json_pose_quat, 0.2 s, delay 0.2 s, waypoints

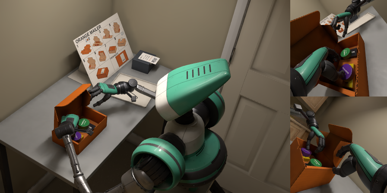R 578 -114 912, 43 64 -63, 36 52 77, 40, tips 15 19 124, 24 72 125, 6 75 125, -10 40 66, -22 39 59. L 554 52 866, 15 -28 -95, -47 83 -32, 41, tips 15 -19 124, 21 -75 125, 4 -75 126, -12 -76 121, -27 -78 109. Base. Camera -243 1056 2158, 32 -70 -64, -86 -50 12
{"right": {"position": [0.578, -0.114, 0.912], "rotation": [0.123, 0.264, 0.864, 0.410], "gripper": 0.040, "thumb": [0.015, 0.019, 0.124], "index": [0.024, 0.072, 0.125], "middle": [0.006, 0.075, 0.125], "ring": [-0.010, 0.040, 0.066], "little": [-0.022, 0.039, 0.059]}, "left": {"position": [0.554, 0.052, 0.866], "rotation": [0.040, -0.250, 0.954, -0.158], "gripper": 0.041, "thumb": [0.015, -0.019, 0.124], "index": [0.021, -0.075, 0.125], "middle": [0.004, -0.075, 0.126], "ring": [-0.012, -0.076, 0.121], "little": [-0.027, -0.078, 0.109]}, "base": [0.000, 0.000, 0.000]}

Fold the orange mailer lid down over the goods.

{"right": {"position": [0.584, -0.139, 0.912], "rotation": [0.127, 0.271, 0.862, 0.410], "gripper": 0.042, "index": [0.025, 0.075, 0.126], "ring": [-0.010, 0.040, 0.065], "little": [-0.021, 0.039, 0.060]}, "left": {"position": [0.554, 0.053, 0.852], "rotation": [0.036, -0.250, 0.954, -0.160], "gripper": 0.061, "thumb": [0.015, 0.000, 0.125], "index": [0.021, -0.076, 0.125], "middle": [0.004, -0.075, 0.125]}}
